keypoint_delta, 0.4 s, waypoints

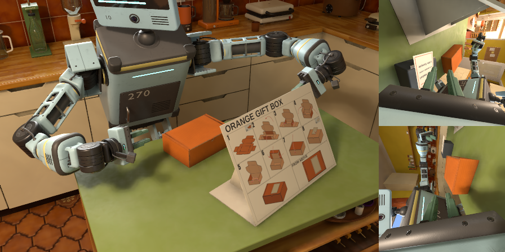R -158 616 974, 64 16 76, 12 95 -30, 20. L 368 606 1192, -77 54 -34, -57 -82 -2, 26. Base. Camera 762, -1 51 86, 100 2 0

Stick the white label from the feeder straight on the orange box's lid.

R500500500500500500500500500 L557516507506496484497499502
